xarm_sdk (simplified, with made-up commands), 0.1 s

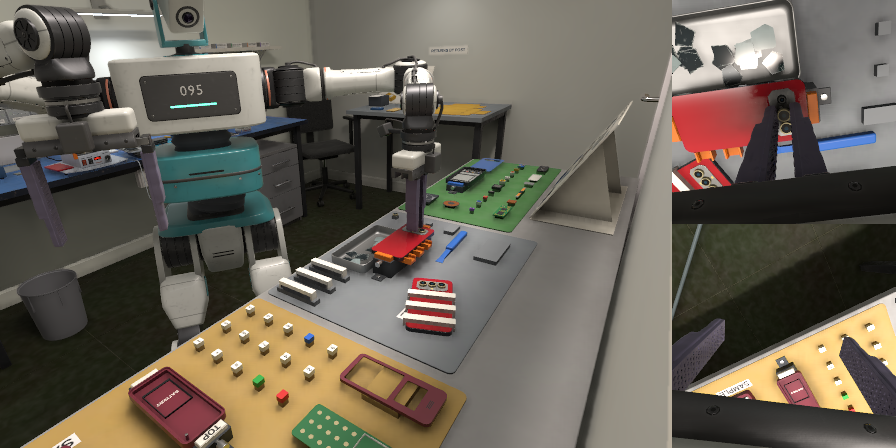R 521 -131 191, 0 0 -100, 0 100 0, 128. L 418 420 60, 0 0 -100, -58 81 0, 14. Camera 1133 40 417, -88 25 -40, 29 96 -5
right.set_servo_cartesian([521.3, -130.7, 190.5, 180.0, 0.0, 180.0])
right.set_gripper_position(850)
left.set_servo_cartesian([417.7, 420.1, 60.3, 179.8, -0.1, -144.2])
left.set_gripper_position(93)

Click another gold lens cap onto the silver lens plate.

right.set_servo_cartesian([521.3, -130.9, 190.4, 180.0, 0.0, 180.0])
left.set_servo_cartesian([417.5, 420.2, 57.4, 179.8, -0.1, -144.2])
left.set_gripper_position(166)
